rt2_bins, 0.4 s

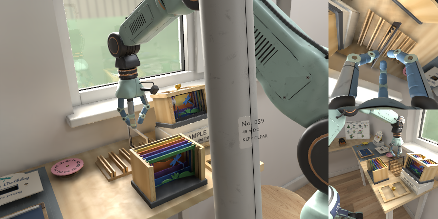R 502 270 140, 1 -2 -100, -33 94 -3, 23, tips 0 -19 146, 17 10 147, -17 9 147. Base. Camera -315 333 461, 92 -19 -33, -22 -97 -6

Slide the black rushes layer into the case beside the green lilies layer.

0 128 128 126 128 128 130 214 128 128 128 128 128 128 128 128 128 128 128 128
